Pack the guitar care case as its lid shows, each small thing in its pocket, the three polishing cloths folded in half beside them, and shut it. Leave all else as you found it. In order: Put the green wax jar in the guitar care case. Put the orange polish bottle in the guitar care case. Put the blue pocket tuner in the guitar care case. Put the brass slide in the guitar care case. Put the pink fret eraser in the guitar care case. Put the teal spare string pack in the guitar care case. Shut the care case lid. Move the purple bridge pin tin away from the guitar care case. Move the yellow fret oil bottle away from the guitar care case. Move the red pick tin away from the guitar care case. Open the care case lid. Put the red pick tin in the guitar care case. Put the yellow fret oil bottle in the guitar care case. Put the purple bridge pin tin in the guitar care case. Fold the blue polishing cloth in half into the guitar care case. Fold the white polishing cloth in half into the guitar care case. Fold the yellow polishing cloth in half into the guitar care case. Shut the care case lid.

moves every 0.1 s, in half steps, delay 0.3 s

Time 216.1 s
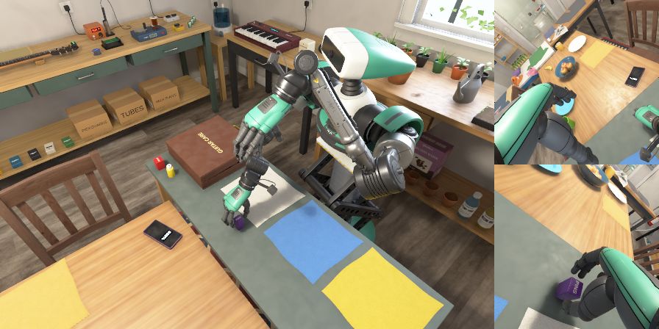C543 R481724416501600500422500438045t515517625i524577626m506577625r490541566l479539559e505699513 L500619394499600500588501547096t515512623i521394624m504394625r487393622l472396602e572634379

R496448505
R487438513500502500500
R477438522500506500500e479472504
R457450537500510500500e466464524
R443470552500512500500e466470539
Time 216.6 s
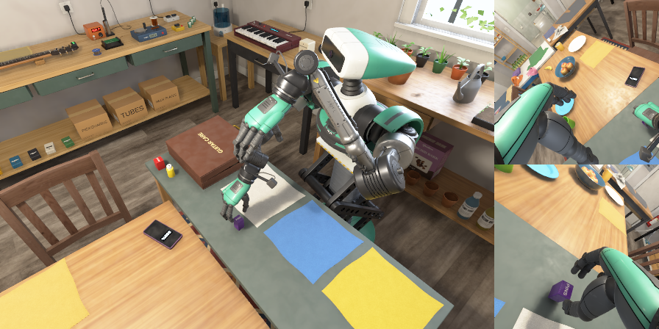C543 R480714417501600500421500438045t515517625i524577626m506577625r490541566l479539559e503696512 L501619394499600500588501547096t515512623i521394624m504394625r487393622l472396602e572634379

R434484563500516500500
R429490566500518500500
R426494569502518501500
R426496569502516501500
R426496569500516500500
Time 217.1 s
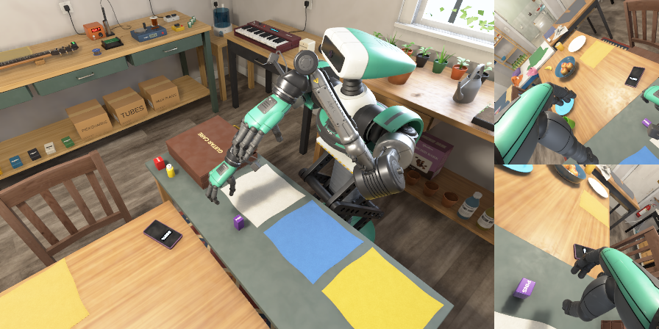C543 R464706431500600499414500449045t515517625i524577626m506577625r490541566l479539559e496690522 L500619394499600500588501547096t515512623i521394624m504394625r487393622l472396602e572634379

R424494570500518500500
R424494570500518500500e490486538
R425494568500518500500e490484535
R426494569502518501500e494492526
R426496569502516501500e498496522
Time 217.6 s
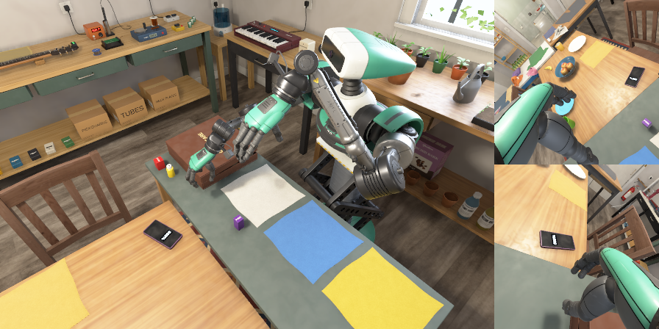C543 R444705450500600500407500463045t515517625i524577626m506577625r490541566l479539559e494688533 L500619394499600500588501547096t515512623i521394624m504394625r487393622l472396602e572634379

R426496569500516500500e497490520
R426494569500518500500e494484521
R428496568502518501500
R427500565500518503500
R431506563499516502500
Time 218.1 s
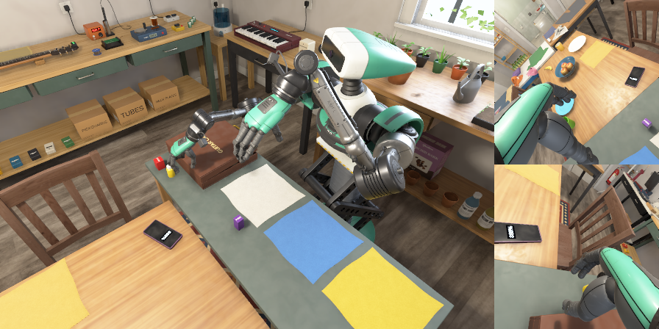C543 R423704468501600500402501479045t515517625i524577626m506577625r490541566l479539559e492685539 L500619394499600500588501547096t515512623i521394624m504394625r487393622l472396602e572634379

R438518558500512500500
R454528545502508501500
R468532531500506503500
R481526518
R490516510
